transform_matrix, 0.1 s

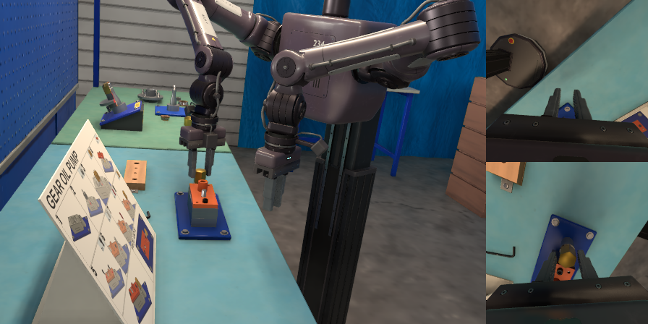R 406 -74 933, 0 0 -100, -100 5 0, 38. L 422 218 962, 0 0 -100, 97 26 0, 22. Base. Camera 1094 874 1343, -63 -72 -30, -77 63 11
right matrix: -0.054 -0.999 0.000 0.406 -0.999 0.054 -0.002 -0.074 0.002 0.000 -1.000 0.933; gripper: 0.038
left matrix: -0.258 0.966 0.001 0.422 0.966 0.258 -0.001 0.218 -0.001 0.001 -1.000 0.962; gripper: 0.022
base: 0.000 0.000 0.000

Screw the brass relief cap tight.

right matrix: 0.429 -0.903 0.000 0.405 -0.903 -0.429 -0.003 -0.074 0.002 0.002 -1.000 0.933
left matrix: -0.258 0.966 0.002 0.421 0.966 0.258 0.000 0.218 -0.001 0.001 -1.000 0.962
